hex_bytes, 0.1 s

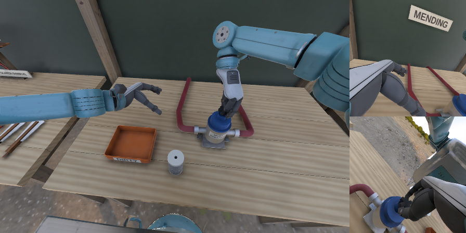R 178 330 317, 1 100 -1, 6 -1 -100, 18, tips 16 26 124, 16 73 126, 6 45 63. L -61 330 365, 82 57 7, 9 0 -100, 96, tips 15 12 123, 21 -106 124, 4 -106 125. Base. Camera 523, 0 76 65, 100 0 0

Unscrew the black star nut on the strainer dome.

81280A8047F78047FBF9680080080080080E801800800800800800800800800800000800800800800800800800800800800800800
